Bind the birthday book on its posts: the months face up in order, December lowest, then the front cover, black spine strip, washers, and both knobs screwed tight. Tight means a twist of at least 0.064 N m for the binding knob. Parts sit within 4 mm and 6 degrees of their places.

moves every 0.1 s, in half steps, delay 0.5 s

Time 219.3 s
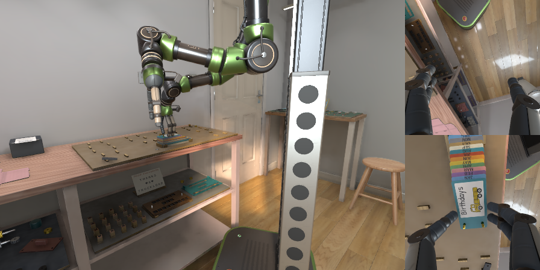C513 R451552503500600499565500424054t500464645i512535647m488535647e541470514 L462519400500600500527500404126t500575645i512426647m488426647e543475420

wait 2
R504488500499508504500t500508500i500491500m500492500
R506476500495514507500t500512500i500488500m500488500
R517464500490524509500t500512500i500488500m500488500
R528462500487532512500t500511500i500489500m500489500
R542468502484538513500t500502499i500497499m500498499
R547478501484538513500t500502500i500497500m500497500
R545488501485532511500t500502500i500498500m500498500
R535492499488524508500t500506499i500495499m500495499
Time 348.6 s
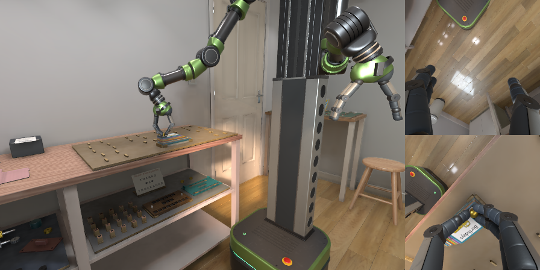C513 R449550495499600501402499518006t500488645i512510646m488511646e507461524 L608518385500600500597500475126t500575645i512426647m488426647e631475465

R502498501499634502500
R502498501499634502500
R501498503499632502500
R499498502499630502500
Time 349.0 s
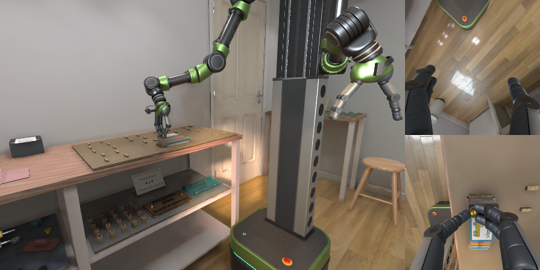C513 R448550494500600501437500578006t500488645i512510646m488511646e515466530 L607518385500600500597500475126t500575645i512426647m488426647e631475465

R501498503501624503500
R501498503500608504500
R501498503500588504500
R501498503500556504500
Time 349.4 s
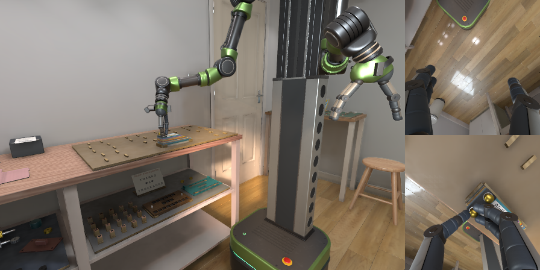C513 R448550494501600500512499599005t500488645i512510646m488511646e529472534 L608518385500600500597500475126t500575645i512426647m488426647e631475465

R502498501501528503500
hold
hold
hold
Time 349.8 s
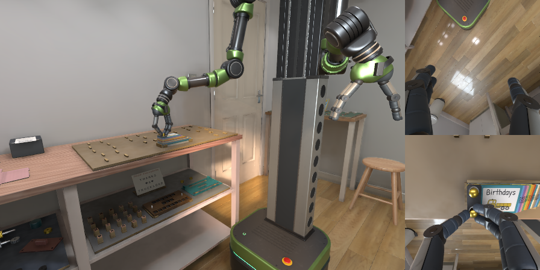C513 R448550495501600499578499563005t500487645i512510646m488510646e540474536 L607518385500600500597500475126t500575645i512426647m488426647e631475465

Rt500507498i500496499m500496499
Rt500503499i500498499m500498499
Rt500499500i500501500m500501500
Rt500498500i500502500m500502500
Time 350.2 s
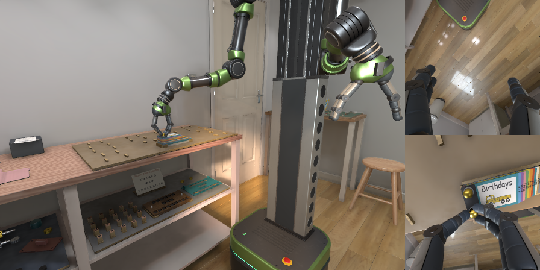C513 R448550495501600500585500553005t500488645i512510646m488510646e541474535 L608518385500600500597500475126t500575645i512426647m488426647e631475465

Rt500497500i500503500m500503500
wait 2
Rt500500499
Rt500500499i500502500m500501500
R501496503500488500500t500499500i500503500m500502500
R502492501500470500500t500499501
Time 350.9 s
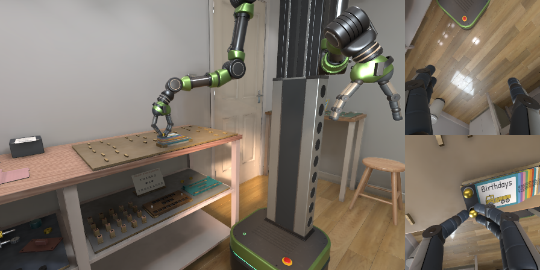C513 R448550495500600500585500553011t500485645i512512646m488513646e541474535 L608518385500600500597500475126t500575645i512426647m488426647e631475465

R502492501500440500500t500499501
R502494501500412500500
R502496501499390502500
R501496498497376501500
R501498498497368501500
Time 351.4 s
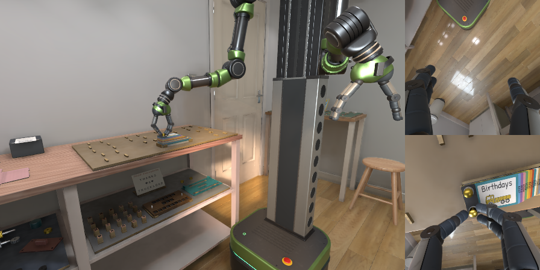C513 R448550495500600500581500558015t500483645i512515646m488515646e541474536 L608518385500600500597500475126t500575645i512426647m488426647e631475465

R501498498498364499500
R502498501498364499500
R502496501498364499500
R503496503500364500500
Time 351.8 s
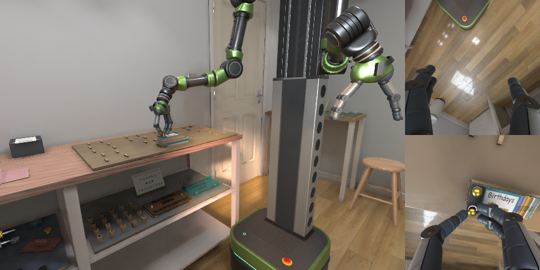C513 R448549495500600501535499594016t500483645i512516646m488516646e535473535 L608518385500600500597500475126t500575645i512426647m488426647e631475465

R504496501500364500500
R505498504501364498500
R503498503501364498500
R503498503501364498500
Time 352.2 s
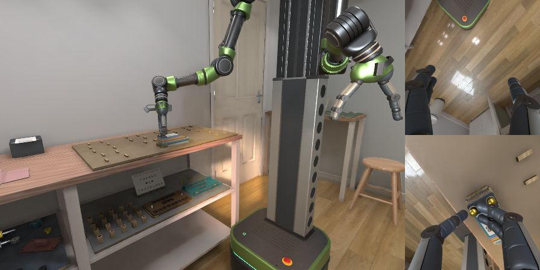C513 R448549495499600500456500590016t500483645i512516646m488516646e521469532 L607518385500600500597500475126t500575645i512426647m488426647e631475465

R504496501501364498500
R504496501502364501500
R502496501502364501500
R501498503502364501500
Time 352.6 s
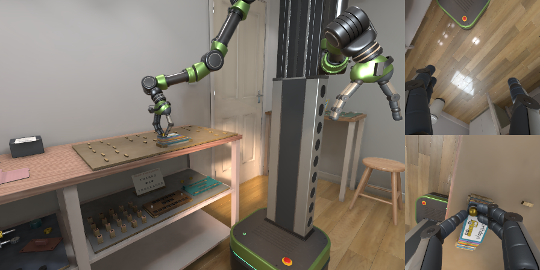C513 R449549495499600500408499538016t500483645i512516646m488516646e511464528 L607518385500600500597500475126t500575645i512426647m488426647e631475465

R501498503503364499500
R501498503502364501500
R501498503502364501500
R501498503502364501500
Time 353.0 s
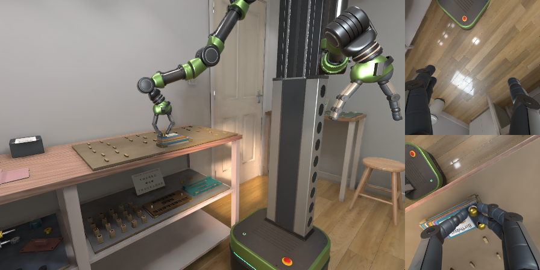C513 R448549495499600499413499450016t500483645i512516646m488516646e507459520 L607518385500600500597500475126t500575645i512426647m488426647e631475465

R501498503502364501500
R499498502502364501500
R499498502500364500500
R500498500499364502500
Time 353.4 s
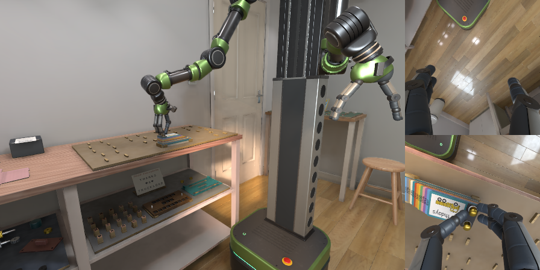C513 R448549495500600499468499405016t500483645i512516646m488516646e512462518 L608518385500600500597500475126t500575645i512426647m488426647e631475465

R502500501499364502500
R502500501499368502500
R500498500499376502500
R500498500499388502500
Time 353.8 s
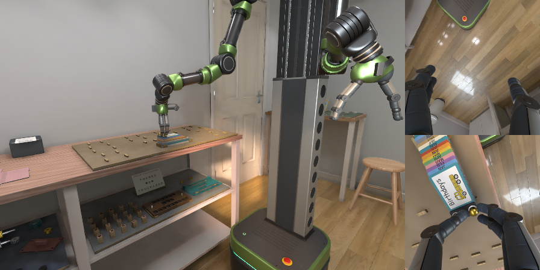C513 R448549495501600500556499417016t500483645i512516646m488516646e528470525 L608518385500600500597500475126t500575645i512426647m488426647e631475465

R498502499499410504500
R499506502499436504500
R499504502499464502500
hold
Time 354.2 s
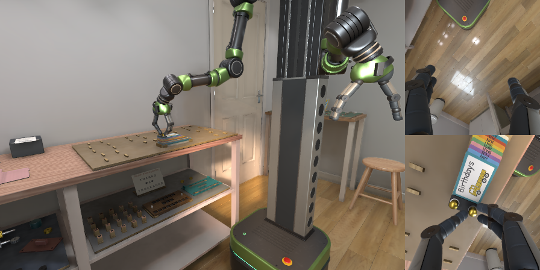C513 R448549495502600500598498482016t500483645i512516646m488516646e538474532 L608518385500600500597500475126t500575645i512426647m488426647e631475465

hold
Rt500505500i500495500m500496500
hold
Rt500505500i500495500m500496500
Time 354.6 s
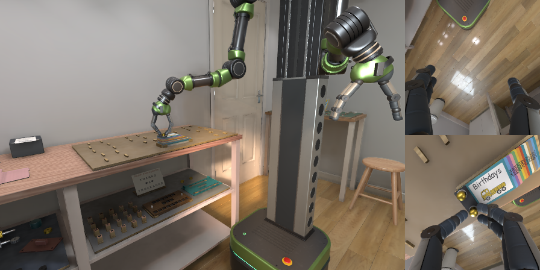C513 R448550495500600500597500523016t500483645i512516646m488516646e541474534 L608518385500600500597500475126t500575645i512426647m488426647e631475465

Rt500499500i500495500m500495500
Rt500499500i500500499
Rt500502500i500499500m500500499
Rt500506498i500497499m500499499
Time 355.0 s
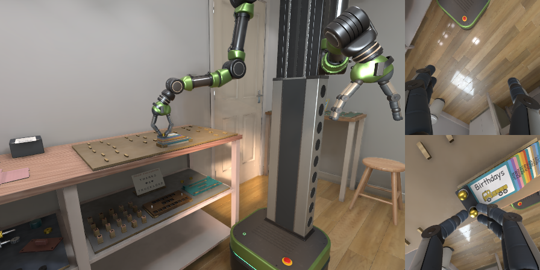C513 R448550495500600500596500527010t500486645i512513647m488514646e541474535 L608518385500600500597500475126t500575645i512426647m488426647e631475465

Rt500508497i500495498m500497498
hold
Ri500495498m500496499
hold
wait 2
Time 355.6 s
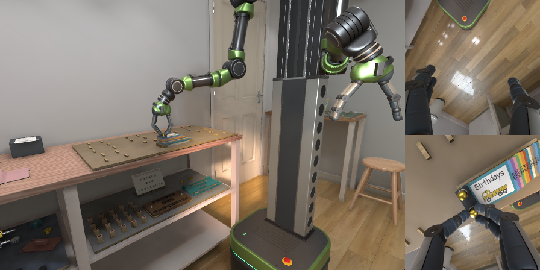C513 R448550495500600500596500527007t500487645i512511647m488511646e541474535 L608518385500600500597500475126t500575645i512426647m488426647e631475465

hold
hold
R503498503
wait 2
R503498503500522500500m500496498
R503498503500546500500t500508497i500495498m500495498
R503500503500576500500i500494498m500494498
R503500503500598500500t500509497m500495498
R503498503500616500500i500495498
R503498503502626501500
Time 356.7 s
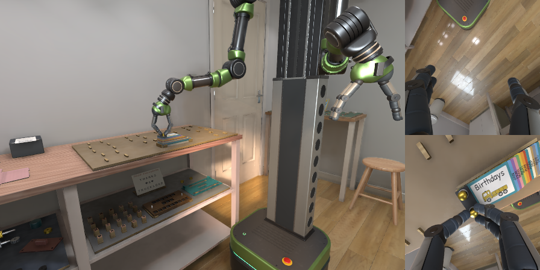C513 R448550495500600500596500527006t500488645i512511646m488511646e541474535 L608518385500600500597500475126t500575645i512426647m488426647e631475465

R503498503502632501500
R505498504502634501500
R505498504502636501500
R505498504502634501500
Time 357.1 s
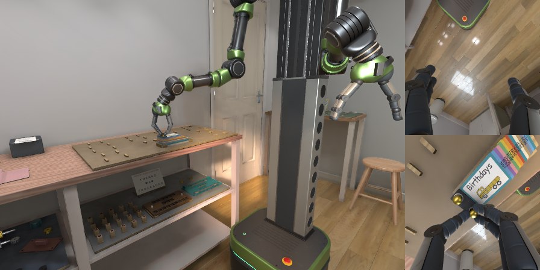C513 R448550495501600500598499482005t500487645i512510646m488510646e538474532 L608518385500600500597500475126t500575645i512426647m488426647e631475465

R506498502503634499500
R506498502501632498500
R504498501501632498500
R504498501501632498500t500507497i500496499
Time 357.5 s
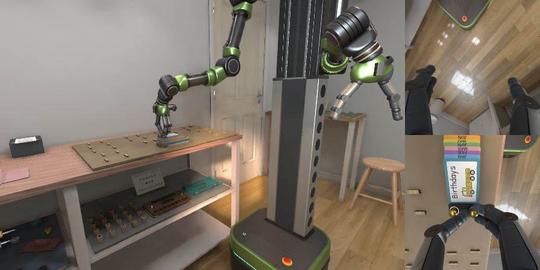C513 R448550495500600499557499418005t500488645i512510646m488511646e527470524 L607518385500600500597500475126t500575645i512426647m488426647e631475465

R504498501501632498500t500506497
R504498501501634498500t500506498i500497499m500495499
R503498499501634498500t500505498m500496499
R503498499501634498500m500495498
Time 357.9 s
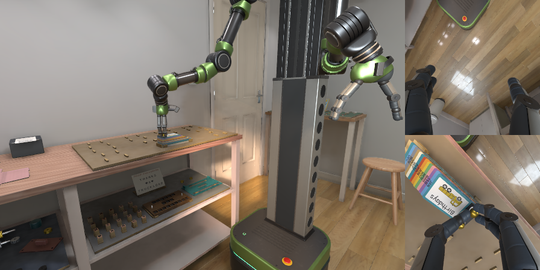C513 R448550496499600499490499401005t500488645i512510646m488511646e518465520 L608518385500600500597500475126t500575645i512426647m488426647e631475465

R503498499498632499500
R502498501498632499500t500506498i500495499
R502498501498634499500t500508497i500495498m500495498
R502498501498634499500i500494498m500494498
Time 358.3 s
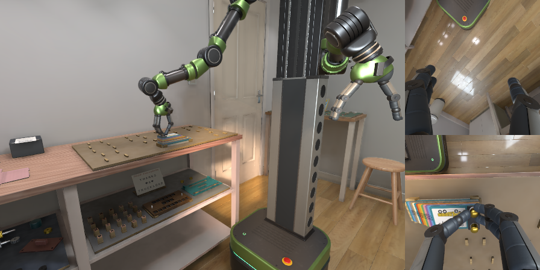C513 R449550495499600500416499446006t500488645i512511646m488511646e506459519 L608518385500600500597500475126t500575645i512426647m488426647e631475465

R501498498500634500500
R502498501500634500500
R502498501500634500500
R502498501497634501500
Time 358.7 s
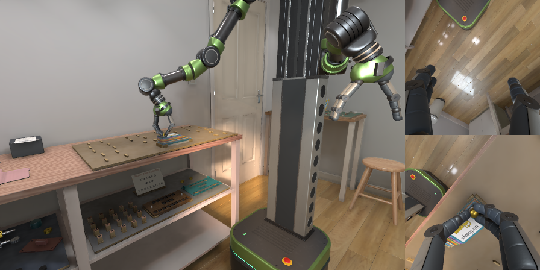C513 R449550495500600500403500522006t500488645i512511647m488511646e509462526 L608518385500600500597500475126t500575645i512426647m488426647e631475465

R501500503499634502500
R501500503499634502500
R501498503499630502500
R501498503499626502500
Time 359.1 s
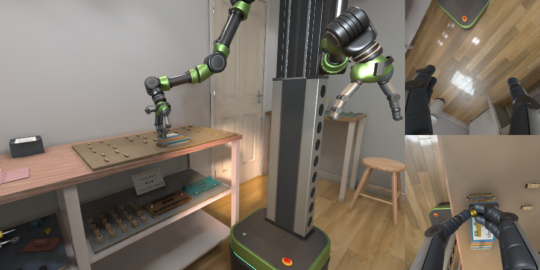C513 R448550495500600501448499586005t500488645i512511647m488511646e520469532 L607518385500600500597500475126t500575645i512426647m488426647e631475465

R501498503500612504500
R501498503500594504500
R501498503500566504500
R501498503501536503500
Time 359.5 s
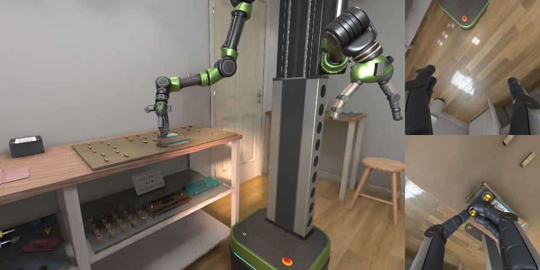C513 R448550494501600500526499597005t500488645i512510646m488510646e534473535 L608518385500600500597500475126t500575645i512426647m488426647e631475465

hold
hold
hold
hold
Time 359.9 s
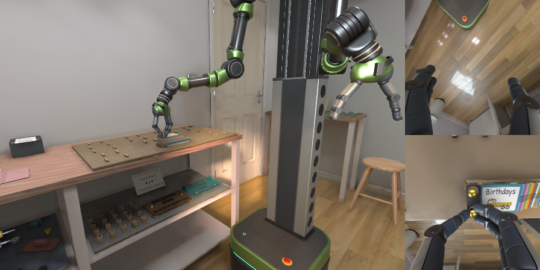C513 R448550495501600499579500561005t500487645i512510646m488510646e540474536 L607518385500600500597500475126t500575645i512426647m488426647e631475465

Rt500505498i500498499m500498499
Rt500501500i500499500m500499500
Rt500498500i500501500m500501500
Rt500497500i500503500m500503500
